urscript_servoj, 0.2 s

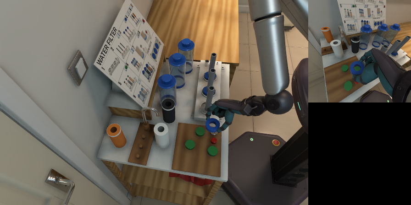R joints 19 61 55 140 48 -79 8, 412 132 148, 35 35 -87, 69 -72 -1, 30, tips 15 15 124, 14 75 125, 6 45 63, -10 42 56, -22 42 51. Torso joints 800. Base. Camera 484 546 868, 19 -54 -82, -98 -20 -9
servoj([0.3290, 1.0617, 0.9592, 2.4368, 0.8449, -1.3835, 0.1375])
rq_move(175)
set_thumb([0.015, 0.015, 0.124])
set_index([0.014, 0.075, 0.125])
set_middle([0.006, 0.045, 0.063])
set_ring([-0.010, 0.042, 0.056])
set_little([-0.022, 0.042, 0.051])
set_torso([0.800])
set_base([0.000, 0.000, 0.0000])

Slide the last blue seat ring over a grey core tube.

servoj([0.5292, 0.8773, 1.1059, 2.4522, 1.0987, -1.2961, 0.0246])
rq_move(216)
set_thumb([0.017, 0.037, 0.120])
set_index([0.017, 0.053, 0.120])
set_middle([0.006, 0.044, 0.063])
set_little([-0.021, 0.042, 0.052])
set_torso([0.799])
